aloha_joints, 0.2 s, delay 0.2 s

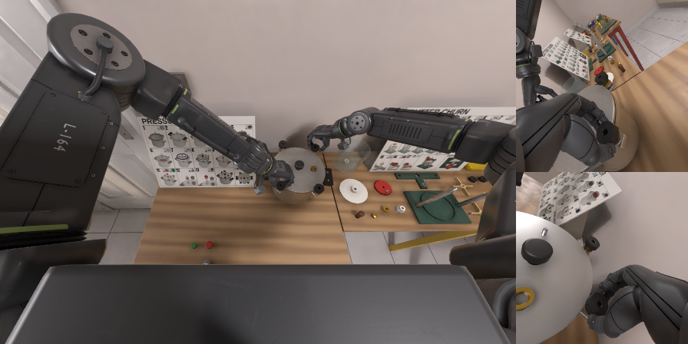R joints 88 53 -113 90 102 -30 -21, 558 -227 163, -1 -2 -100, 66 75 -2, 25, tips 13 21 104, 20 60 105, 5 59 104, -9 34 52, -17 33 47. L joints 106 6 -136 110 36 -14 71, 395 -77 163, 0 0 -100, -24 97 0, 25, tips 11 -21 104, 20 -60 105, 5 -57 104, -8 -34 49, -18 -34 44. Torso joints 876. Base. Head 0 58. Camera 124 -1 681, 53 0 -85, 0 -100 0
[1.854, 0.111, -2.376, 1.920, 0.633, -0.248, 1.238, 0.31, 0.011, -0.021, 0.104, 0.020, -0.060, 0.105, 0.005, -0.057, 0.104, -0.008, -0.034, 0.049, -0.018, -0.034, 0.044, 1.535, 0.930, -1.977, 1.569, 1.772, -0.532, -0.366, 0.32, 0.013, 0.021, 0.104, 0.020, 0.060, 0.105, 0.005, 0.059, 0.104, -0.009, 0.034, 0.052, -0.017, 0.033, 0.047, 0.876, 0.000, 0.000, 0.000, -0.001, 1.012]

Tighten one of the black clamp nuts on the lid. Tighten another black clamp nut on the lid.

[1.929, -0.089, -2.542, 1.613, 0.231, 0.513, 1.173, 0.12, 0.013, -0.035, 0.100, 0.019, -0.051, 0.103, 0.005, -0.052, 0.103, -0.008, -0.035, 0.048, -0.018, -0.034, 0.043, 1.461, 0.941, -1.878, 1.817, 0.770, -0.845, 1.166, 0.13, 0.014, 0.034, 0.100, 0.019, 0.051, 0.103, 0.005, 0.054, 0.103, -0.008, 0.034, 0.049, -0.017, 0.033, 0.045, 0.873, 0.000, 0.000, 0.000, -0.001, 1.012]
